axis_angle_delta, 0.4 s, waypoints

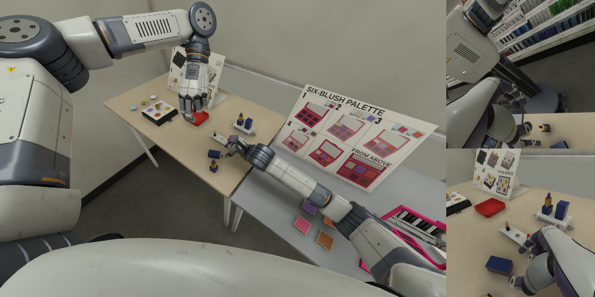R 523 63 64, 5 64 -76, 100 -8 0, 26, tips 15 19 124, 15 75 126, 6 44 74, -10 41 66, -21 40 59. L 483 161 294, 0 0 -100, 100 -3 0, 30, tips 15 -25 124, 24 -69 125, 7 -69 125, -10 -40 66, -21 -39 60. Base. Head 9 52. Camera 125 11 593, 61 9 -79, 15 -99 0

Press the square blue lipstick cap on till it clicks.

right position: 0.4 0.3 -0.6; rotation: -0.10 0.27 0.96 0.9; gripper: 2.6; thumb: 0.0 0.0 0.0; index: 0.0 0.0 0.0; middle: 0.0 0.0 0.0; ring: 0.0 0.0 0.0; little: -0.1 0.0 0.0
left position: 0.2 0.3 0.9; rotation: 0.96 0.20 -0.20 0.3; gripper: 3.0; thumb: 0.0 0.0 0.0; index: 0.0 0.0 0.0; middle: 0.0 0.0 0.0; ring: 0.0 0.0 0.0; little: 0.0 0.0 -0.1
base: 0.0 0.0 0.0
